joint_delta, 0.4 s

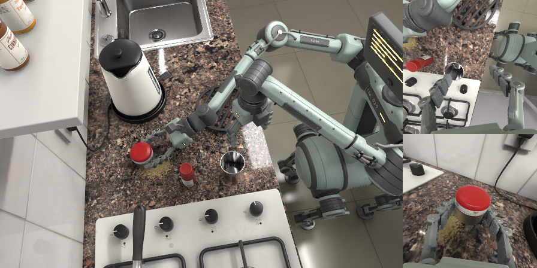R joints 111 10 -123 62 -126 28 78, 884 12 28, 90 23 -38, 25 -97 0, 71. L joints 137 16 -111 61 -47 106 -25, 564 79 185, 0 0 -100, -93 -37 0, 91. Torso joints 231. Camera 700 476 940, -1 -49 -87, -99 15 -7

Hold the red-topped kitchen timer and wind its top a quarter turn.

R488491500477502491493490 L501500500499501501500500
